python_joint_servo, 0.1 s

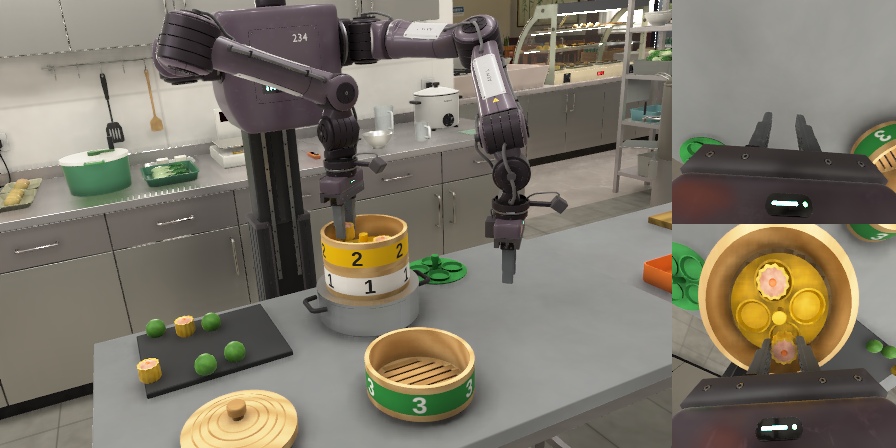R joints 97 7 -113 106 -67 1 -32, 363 19 191, 0 -1 -100, 64 -77 0, 34. L joints 88 32 -124 66 -56 12 -7, 567 278 104, 0 0 -100, 71 -71 0, 33. Torso joints 879. Base. Camera 1375 -390 584, -88 34 -33, 38 92 -8
right.servo_j([1.693, 0.126, -1.973, 1.848, -1.171, 0.012, -0.563])
right.gripper.move(0.034)
left.servo_j([1.537, 0.557, -2.168, 1.152, -0.985, 0.207, -0.119])
left.gripper.move(0.033)
torso.move(0.879)
base.move(0.000, 0.000, 0.000)

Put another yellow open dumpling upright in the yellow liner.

right.servo_j([1.653, 0.120, -1.993, 1.823, -1.153, -0.026, -0.582])
left.servo_j([1.538, 0.558, -2.168, 1.153, -0.986, 0.207, -0.119])
